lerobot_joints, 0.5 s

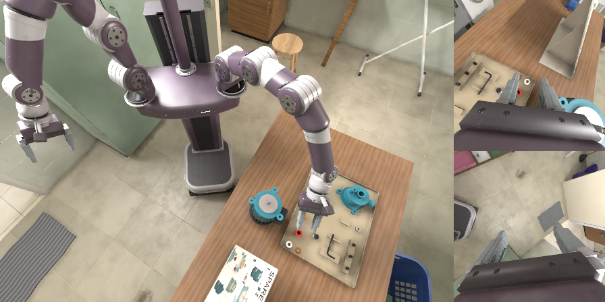R joints 43 -3 9 128 1 20 99, 324 -429 418, 32 -29 -90, 54 -73 42, 94. L joints 33 59 15 70 85 34 55, 619 401 206, 67 -23 -70, -32 -95 0, 42. Torso joints 809. Base. Camera 679 129 1004, -45 2 -89, 10 100 -3
{"right_j1.pos": 42.8, "right_j2.pos": -2.8, "right_j3.pos": 9.0, "right_j4.pos": 128.3, "right_j5.pos": 0.7, "right_j6.pos": 20.2, "right_j7.pos": 98.9, "right_grip.pos": 100, "left_j1.pos": 32.8, "left_j2.pos": 58.8, "left_j3.pos": 15.3, "left_j4.pos": 70.3, "left_j5.pos": 85.2, "left_j6.pos": 33.8, "left_j7.pos": 54.7, "left_grip.pos": 44, "t1.pos": 809.2, "forward.pos": 0.0, "left.pos": 0.0, "turn_left.pos": 0.0}

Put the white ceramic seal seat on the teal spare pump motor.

{"right_j1.pos": 42.9, "right_j2.pos": -2.8, "right_j3.pos": 9.0, "right_j4.pos": 128.3, "right_j5.pos": 0.8, "right_j6.pos": 20.2, "right_j7.pos": 98.7, "right_grip.pos": 100, "left_j1.pos": 32.8, "left_j2.pos": 58.6, "left_j3.pos": 15.5, "left_j4.pos": 70.4, "left_j5.pos": 85.5, "left_j6.pos": 33.9, "left_j7.pos": 54.4, "left_grip.pos": 44, "t1.pos": 809.2, "forward.pos": 8.2, "left.pos": 14.9, "turn_left.pos": -5.6}
